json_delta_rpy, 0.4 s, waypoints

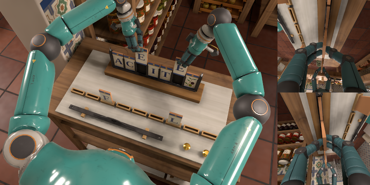R 612 -85 227, -7 34 -94, -100 0 7, 2, tips 0 -8 145, 12 11 146, -12 12 146. L 610 103 234, -6 -35 -94, 100 2 -7, 2, tips 0 11 145, 12 -8 146, -12 -9 146. Base. Camera 27 -136 941, 46 20 -86, 36 -93 -2

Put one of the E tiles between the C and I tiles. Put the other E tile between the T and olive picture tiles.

{"right": {"position": {"x": 0.7, "y": -0.3, "z": -45.9}, "grip": 0.00, "thumb": {"thumb_x": 0.0, "thumb_y": 20.6, "thumb_z": -11.3}, "index": {"index_x": 0.0, "index_y": -16.5, "index_z": -7.5}, "middle": {"middle_x": 0.0, "middle_y": -14.5, "middle_z": -6.3}}, "left": {"position": {"x": 0.0, "y": 0.0, "z": -45.6}, "grip": 0.00, "thumb": {"thumb_x": 0.0, "thumb_y": -20.4, "thumb_z": -10.9}, "index": {"index_x": 0.0, "index_y": 16.1, "index_z": -8.2}, "middle": {"middle_x": 0.0, "middle_y": 15.2, "middle_z": -7.3}}, "base": {"forward": -0.1, "left": -0.1, "turn_left": 0.0}}
